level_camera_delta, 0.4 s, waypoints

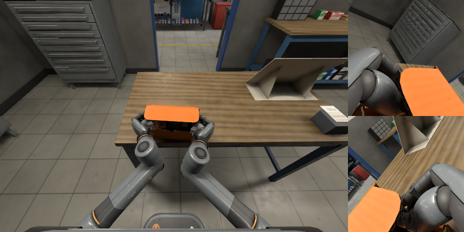R 109 468 396, -33 26 91, 94 9 32, 6, tips 16 34 124, 24 57 127, 6 56 124, -13 56 120. L -123 470 420, 34 26 90, 94 -9 -33, 0, tips 17 -37 123, 24 -54 125, 6 -54 124, -13 -57 120. Base. Head 0 49. Camera 1390, 0 75 66, 100 0 0

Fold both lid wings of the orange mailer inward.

R535488478491486487537t501480500i502522498m500519501r498520501 L502500501500501500499t501493498i499509496m500504499r500499500 B500500500
